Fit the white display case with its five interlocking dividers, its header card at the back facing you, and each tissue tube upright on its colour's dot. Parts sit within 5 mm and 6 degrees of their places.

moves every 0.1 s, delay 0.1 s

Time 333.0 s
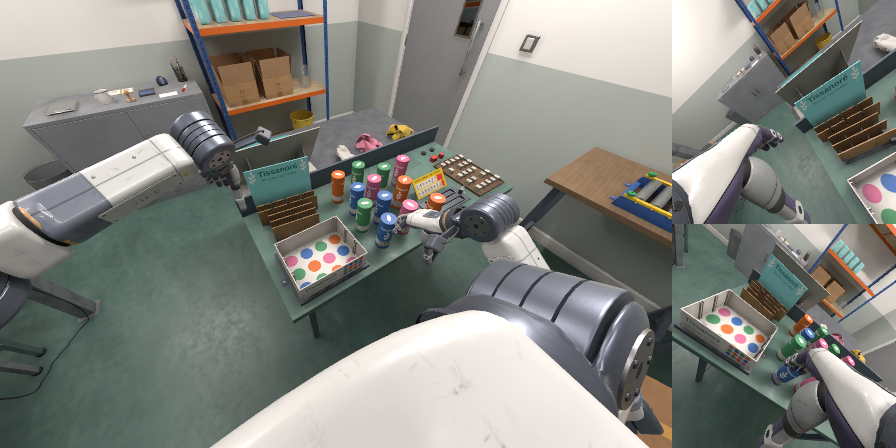C550 R547625335500600500447500585096t515488623i521606624m504606625r487607622l472604602e601615255 L432600358500600500553500415096t515512623i521394624m504394625r487393622l472396602e393558271

hold
B500496505
B500486517
B500471533
B499457548
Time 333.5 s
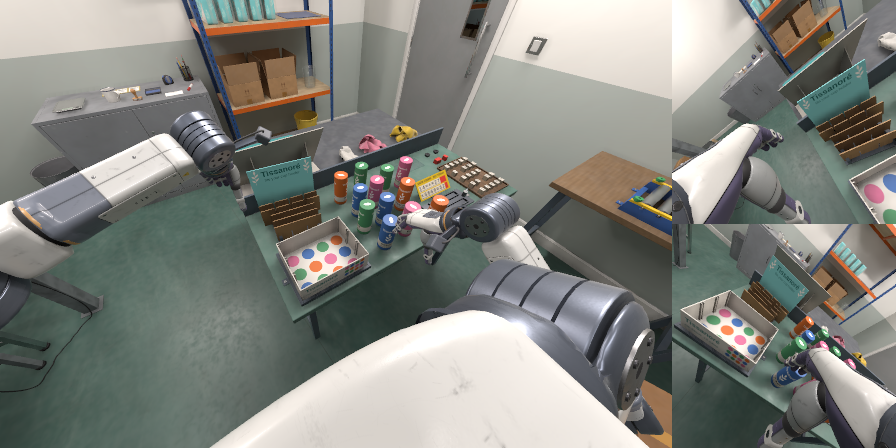C549 R548625336500600500447500585096t515488623i521606624m504606625r487607622l472604602e602615256 L433600358500600500553500415096t515512623i521394624m504394625r487393622l472396602e395558272

B497447560
B495441567
B492439570
B489442567
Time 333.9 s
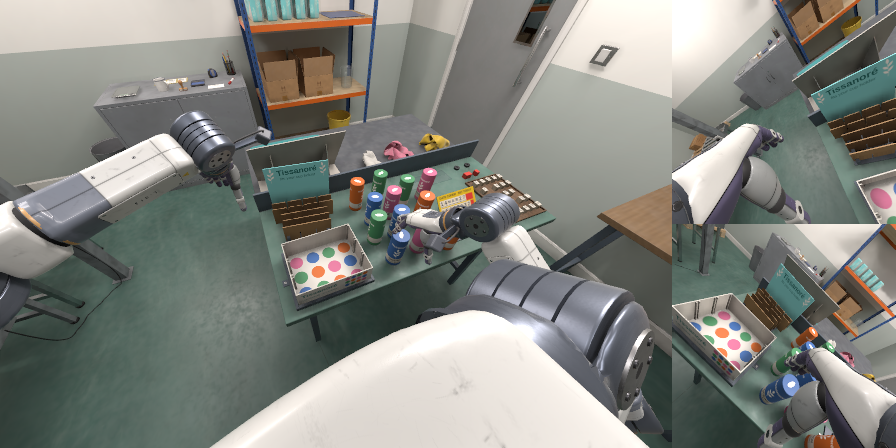C550 R547626335500600500447500585096t515488623i521606624m504606625r487607622l472604602e600615255 L432600358500600500553500415096t515512623i521394624m504394625r487393622l472396602e393558271

B487448561
B488459550
B491471536
B494485520
